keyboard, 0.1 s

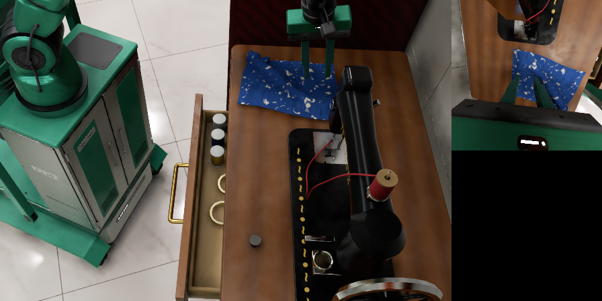R 230 773 753, 16 99 -1, -98 16 6, 37. Camera 1697, 2 83 56, 100 -2 0

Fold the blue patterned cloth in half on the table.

> d17 f6 w4 j3 x3
